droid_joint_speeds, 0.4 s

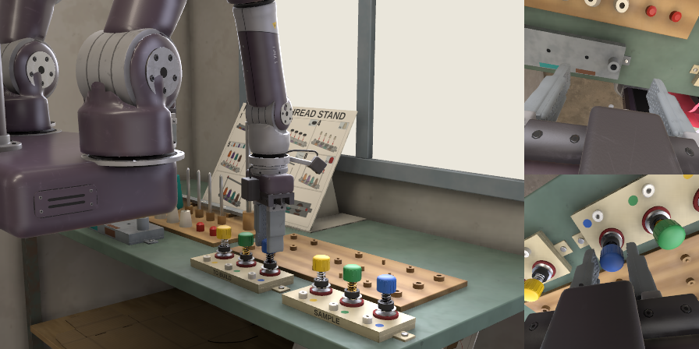R joints -17 26 38 102 1 14 -148, 373 -92 73, 0 0 -100, 26 96 0, 36. L joints 20 15 27 103 0 35 -20, 396 311 190, 0 0 -100, 0 -100 0, 94. Torso joints 747. Base. Camera -360 -944 385, 63 75 -17, 76 -65 -1

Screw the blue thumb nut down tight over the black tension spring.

[0.00, 0.01, 0.00, -0.01, -0.01, 0.02, -0.03, 1.00, 0.00, 0.00, 0.00, 0.00, 0.00, 0.00, 0.00, 0.00, 0.000, 0.000, 0.000, 0.000]
